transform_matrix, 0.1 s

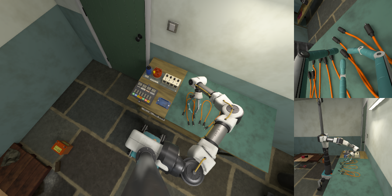R 466 -237 54, -66 -33 -68, 61 30 -73, 25, tips 0 -19 200, 16 9 199, -16 9 199. Base. Camera 44 20 1068, 32 18 -93, 47 -88 0
matrix: -0.447 0.608 -0.656 0.466 0.895 0.302 -0.329 -0.237 -0.002 -0.734 -0.679 0.054; gripper: 0.025; thumb: 0.000 -0.019 0.200; index: 0.016 0.009 0.199; middle: -0.016 0.009 0.199
base: 0.000 0.000 0.000

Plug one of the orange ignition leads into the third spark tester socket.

matrix: -0.454 0.605 -0.654 0.463 0.891 0.308 -0.333 -0.250 0.000 -0.734 -0.679 0.035; gripper: 0.026; thumb: 0.000 -0.020 0.200; index: 0.017 0.010 0.200; middle: -0.017 0.010 0.200
